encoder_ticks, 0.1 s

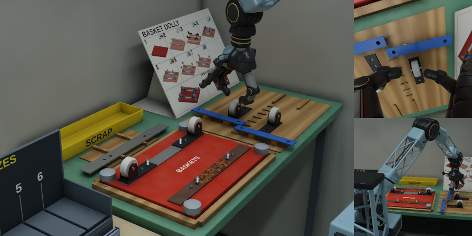R joints 35 44 14 86 -12 46 -6, 761 -336 78, 8 -2 -100, 98 -20 8, 46, tips 0 -36 158, 30 119 162, 0 33 160, -30 122 159. Torso joints 467. Base. Camera -116 961 695, 59 -69 -40, -76 -65 1
2446,2554,2203,3032,1913,2573,1977,46,0,-36,158,30,119,162,0,33,160,-30,122,159,467,0,0,2048

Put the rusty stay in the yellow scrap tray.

2368,2501,2129,3103,1961,2551,2217,46,0,-36,158,30,124,158,0,33,160,-30,125,157,467,0,0,2048
